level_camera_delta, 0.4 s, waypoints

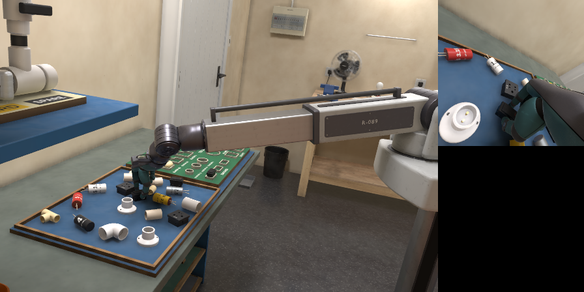R -187 502 1052, 0 100 0, -61 0 79, 3, tips 15 32 121, 16 65 123, 6 35 83, -8 31 76, -17 31 67. Base. Camera 1337, 3 30 95, 99 -11 0

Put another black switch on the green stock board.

R502483502500499500497t501511497i501489497m501498494r500498494l502498494 B500500500
